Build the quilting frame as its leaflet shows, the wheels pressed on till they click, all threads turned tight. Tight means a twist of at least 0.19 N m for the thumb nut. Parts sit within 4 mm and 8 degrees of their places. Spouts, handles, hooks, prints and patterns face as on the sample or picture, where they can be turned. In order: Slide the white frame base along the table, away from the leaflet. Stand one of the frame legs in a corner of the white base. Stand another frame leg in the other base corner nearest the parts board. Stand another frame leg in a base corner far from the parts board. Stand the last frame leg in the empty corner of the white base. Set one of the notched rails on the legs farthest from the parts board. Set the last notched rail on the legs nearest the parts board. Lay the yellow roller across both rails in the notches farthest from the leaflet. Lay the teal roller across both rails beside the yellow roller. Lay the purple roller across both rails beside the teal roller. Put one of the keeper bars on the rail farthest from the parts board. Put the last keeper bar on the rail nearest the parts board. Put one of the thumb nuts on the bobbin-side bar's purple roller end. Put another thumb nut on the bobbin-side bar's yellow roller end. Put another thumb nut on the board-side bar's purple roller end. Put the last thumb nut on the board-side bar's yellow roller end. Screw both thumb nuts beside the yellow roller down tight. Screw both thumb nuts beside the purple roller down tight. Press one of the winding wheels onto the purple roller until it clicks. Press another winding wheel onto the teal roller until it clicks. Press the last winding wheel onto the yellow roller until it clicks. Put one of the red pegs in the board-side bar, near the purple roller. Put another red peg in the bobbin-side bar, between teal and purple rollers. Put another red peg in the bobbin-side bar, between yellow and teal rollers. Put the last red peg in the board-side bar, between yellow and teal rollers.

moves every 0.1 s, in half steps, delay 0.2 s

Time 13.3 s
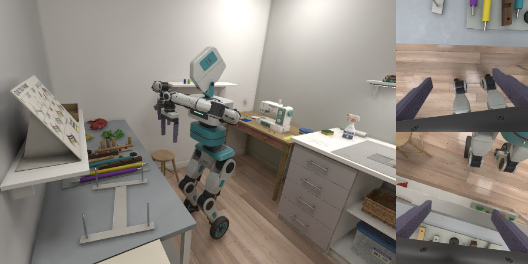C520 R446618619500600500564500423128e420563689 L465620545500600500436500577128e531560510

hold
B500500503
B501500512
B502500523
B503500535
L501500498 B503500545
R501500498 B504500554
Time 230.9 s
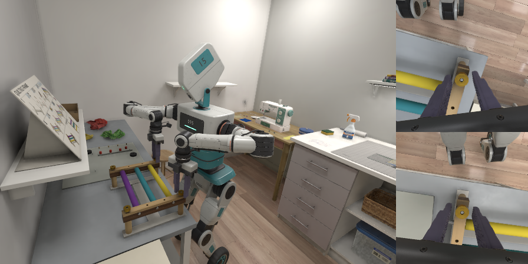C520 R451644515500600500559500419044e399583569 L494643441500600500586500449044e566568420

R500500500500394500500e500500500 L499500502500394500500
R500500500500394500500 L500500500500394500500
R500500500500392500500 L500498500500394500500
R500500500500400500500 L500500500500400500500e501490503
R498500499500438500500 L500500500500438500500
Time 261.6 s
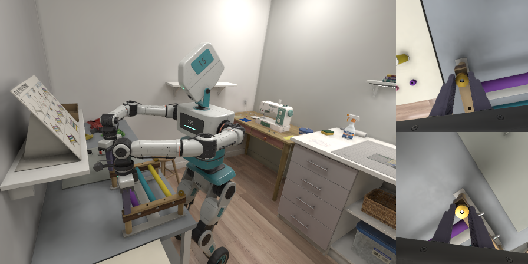C520 R400643485500600500522500598027e402580560 L443643411500600499456500590027e516578430

hold
hold
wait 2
R500500500
R500500500500498500500 L500500500500498500500
R500500500500488500500 L500500500500488500500
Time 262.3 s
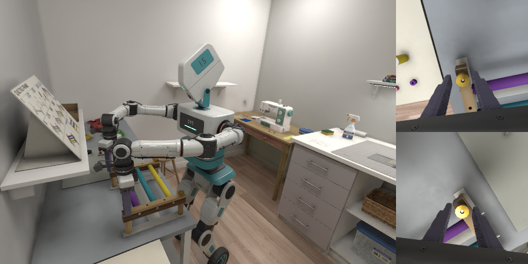C520 R400643485500600500522500598044e402580560 L443643411500600499456501590044e516578430

R500500500500472500500 L500500500500472500500
R500500500500438500500 L499500502500440500500
R500500500500408500500 L500500500500410500500
R500500500500394500500 L500500500500396500500e501490503
R500500500500390500500 L500500500500394500500
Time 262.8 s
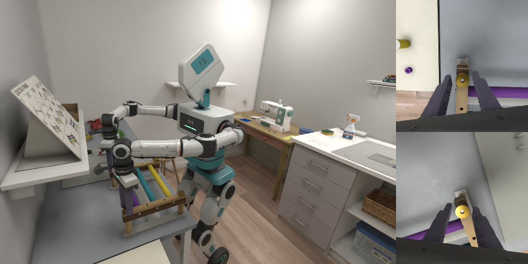C520 R400643485500600500487500599044e402580560 L443643411500600499428501570044e515578430

R500500500500390500500 L500498500500394500500
R500500500498390499500 L502500501500394500500
R501500498498390499500 L500500500499394502500
R500500500500390500500e501496503 L500500500499394502500
R500500500500390500500 L500500500500394500500
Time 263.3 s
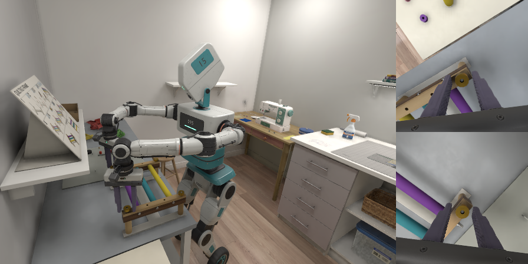C520 R400643485500600500408500540044e401581560 L443643411501600500403501477044e515576431

R500498500500390500500 L500500500500394500500
R500500500500390500500 L500498500499394502500
R500500500499388502500 L500500500499394502500e503488499
R500500500499388502500 L500500500500394500500
R500500500500390500500 L500500500500394500500
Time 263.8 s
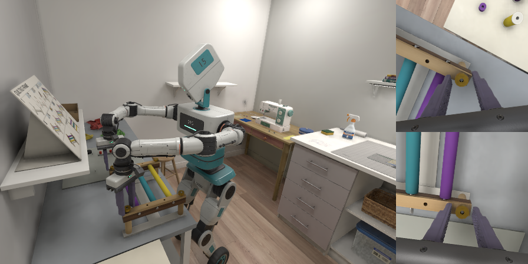C520 R400643485500600500420500440044e401582560 L443643411500600499468500405044e515575430

R500502500502390501500 L500502500500394500500
R500500500500390500500 L500500500499394502500
R500500500500390500500 L500498500499394502500
R500500500500390500500 L500500500500394500500
R500500500502390501500 L500500500500394500500
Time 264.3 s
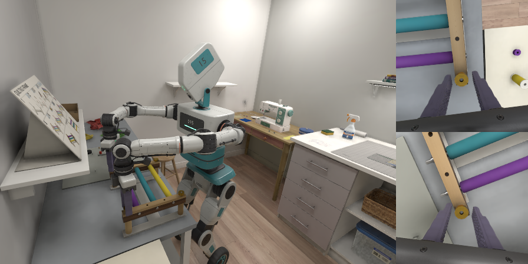C520 R400643485500600499512499401044e401582560 L443643411500600500563500422044e515573431

R500500500502390501500 L500500500500394500500
R500500500500390500500 L500500500500392500500
R500500500500398500500 L500500500500394500500e497488505
R500500500500436500500 L500500500500394500500
L500500500500394500500
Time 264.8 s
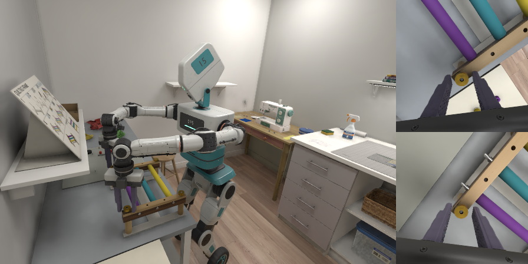C520 R400643485500600500592500460044e401583560 L443643411500600500599500512044e515572431

L500500500500394500500
L500498500498394499500
L500500500498394499500
L500500500500402500500
L500500500500438500500
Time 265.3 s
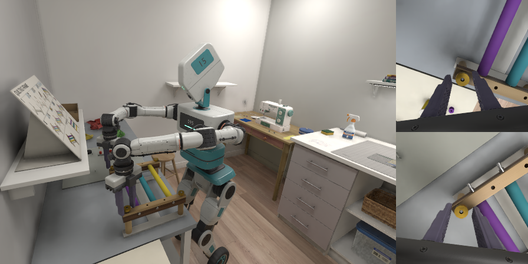C520 R400643485500600500598500478044e401583560 L443643411501600500543500590044e515570432

L500500500500478500500
hold
hold
R500500500500500500475 L500500500500500500474
hold
hold
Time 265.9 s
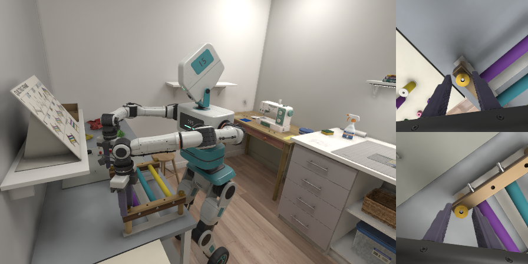C520 R400643485500600500597500478044e401583560 L443643411501600500506500600044e514569433

hold
hold
hold
R502500501500506500500 L499500497499506502500
R502500501500516500500 L499500497499518502500
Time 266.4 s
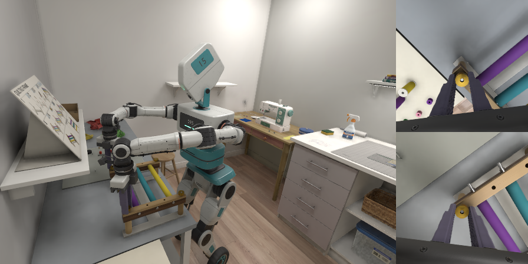C520 R400643485500600500597500477027e401583560 L443643411501600500506500600026e514569433

R503500499500542500500 L499500497500544500500
R503500499500576500500 L499500497500578500500
R503500499500600500500e501490503 L499500497500598500500
R503500499500606500500 L499500497500606500500
R503500499500606500500 L499500497500608500500
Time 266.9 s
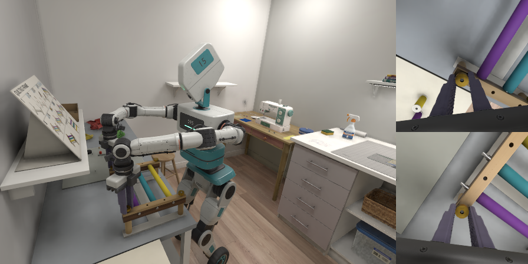C520 R400643485500600500579500439027e401583560 L443643411501600500548500588026e514570432

R503500499498608499500 L499500497500608500500
R503500499498608499500 L499500497500608500500
R503500499500606500500 L499500497500608500500
R503500499498606499500 L499500497500606500500e500500500
R503500499498608499500 L499500497500606500500
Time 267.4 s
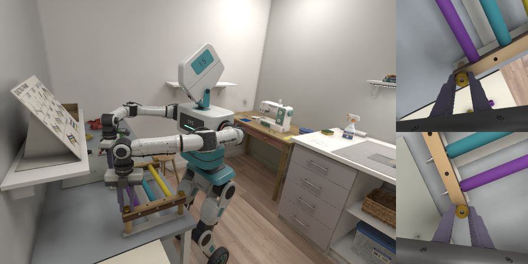C520 R400643485500600500491500400027e401582560 L443643411500600500600500507026e515572431

R503500499500608500500 L499500497500608500500
R503500499498608499500 L499500497500608500500
R503500499498608499500 L499500497500608500500
R503500499500608500500 L499500497501608498500
R503500499500606500500 L499500497501608498500
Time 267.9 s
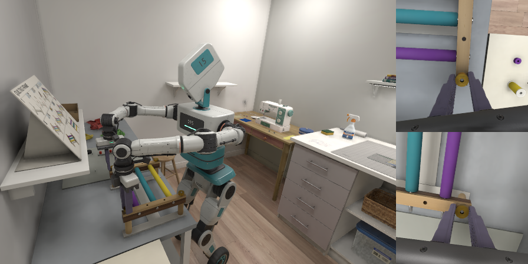C520 R400643485500600500411500455027e401582560 L443643411500600500559500419026e516573431

R503500499500606500500 L499500497500608500500
R501500498500608500500 L499500497500608500500
R501500498500608500500e501492503 L499500497500606500500
R501500498500606500500 L499500497500606500500
R501500498500606500500 L499500497500608500500
